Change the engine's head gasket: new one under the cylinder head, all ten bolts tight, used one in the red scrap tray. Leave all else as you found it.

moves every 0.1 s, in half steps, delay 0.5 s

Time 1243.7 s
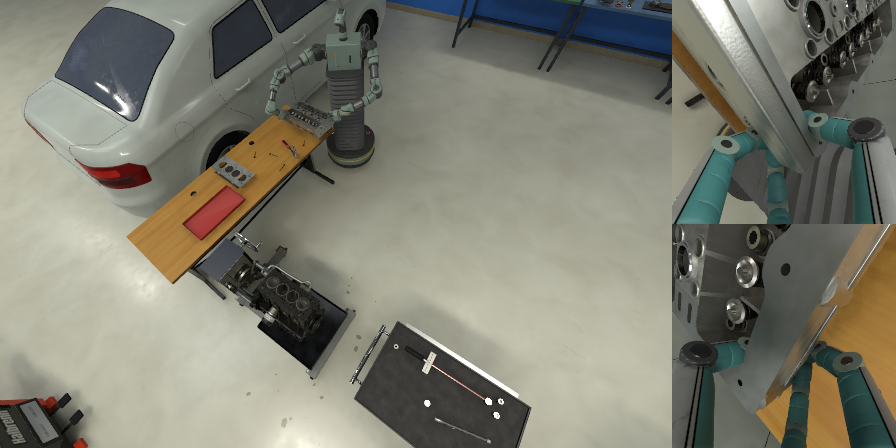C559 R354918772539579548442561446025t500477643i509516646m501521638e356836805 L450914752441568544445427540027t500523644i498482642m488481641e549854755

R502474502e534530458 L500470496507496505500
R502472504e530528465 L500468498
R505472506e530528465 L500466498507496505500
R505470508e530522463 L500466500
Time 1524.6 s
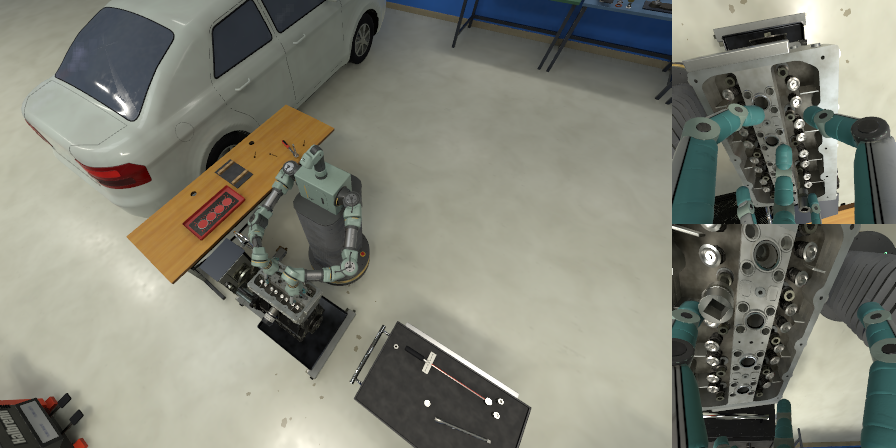C559 R378880399513599505575486565142t500411644i571541647m429541647e350840463 L410873360490598486475483405044t500530646i526485647m474485646e483831382

R523492435t500498499
R513488434t500492497
R495488436t500486495
R482494478t500487495
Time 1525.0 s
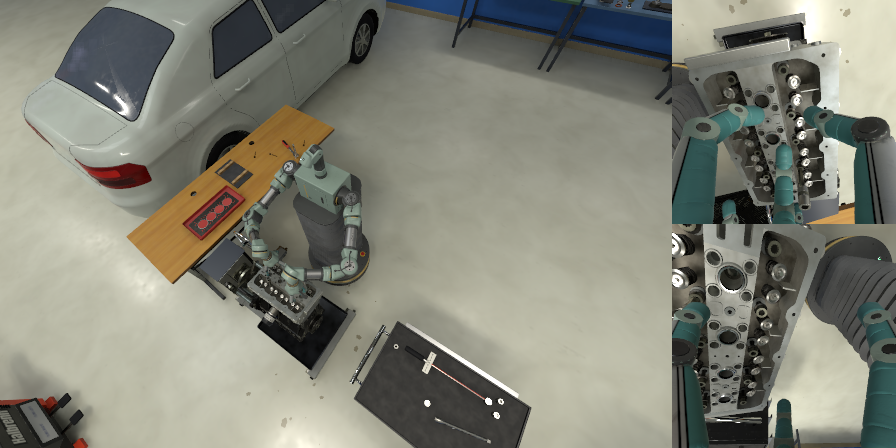C559 R378881408513599505575486565142t500419647i571541647m429541647e345841468 L410872360490598485475483405044t500530646i526485647m474485646e483831382

R481500530t500497499
R475502567t500501501
R474502575t500503502
R488506574t500505502
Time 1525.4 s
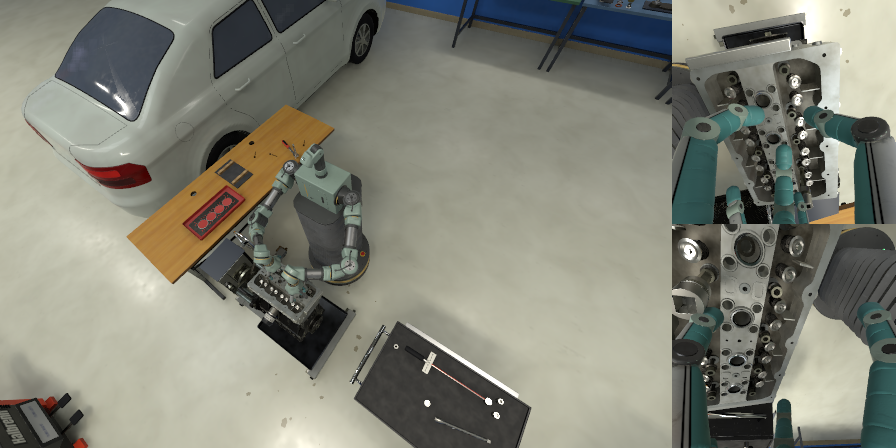C559 R383880398514599506575485564142t500426650i571541647m429541647e356840460 L410872360490598485475483405044t500530646i526485647m474485646e483831382

R507508568t500511504
R521502524t500509503
R519494474t500502501e539504470
R522492439t500499500e565496449
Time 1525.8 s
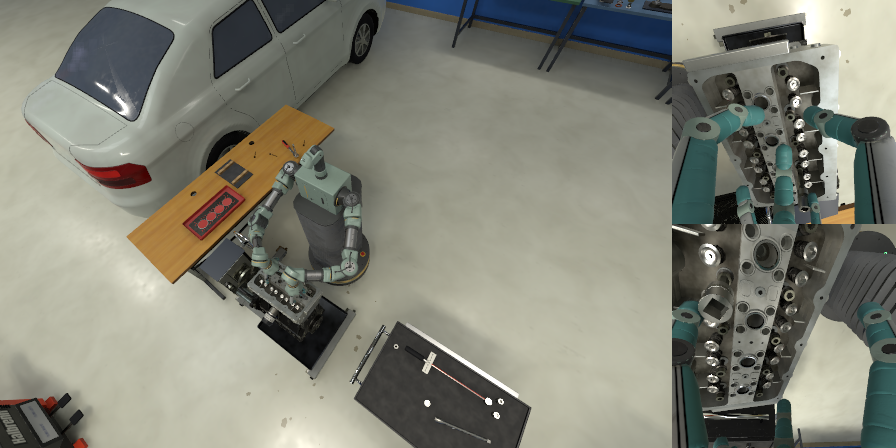C559 R378880399513599505575486565142t500410644i571541647m429541647e351840463 L410873360490598486475483405044t500530646i526485647m474485646e483831382

R521492435t500498499
R513490434t500493497
R495488436t500487495
R482494478t500487495
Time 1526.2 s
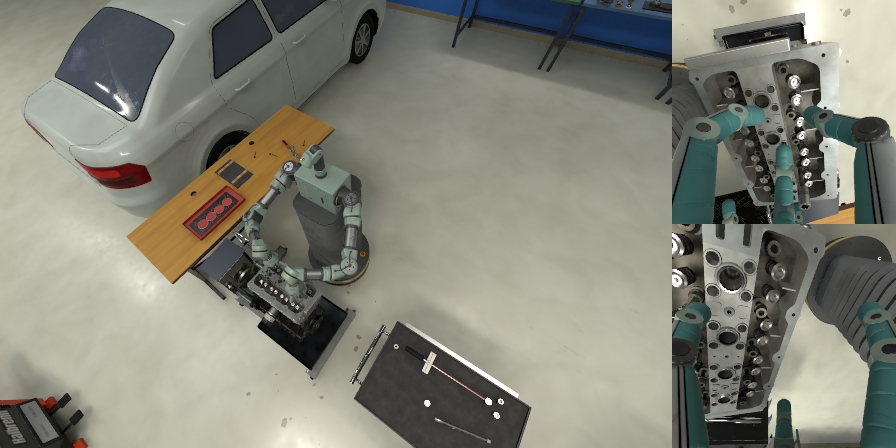C559 R379881408514599505575486565142t500420647i571541647m429541647e347842466 L410872360490598485475483405044t500530646i526485647m474485646e483831382

R479498530t500497499
R473502567t500501501
R473502573
R487506572t500505502
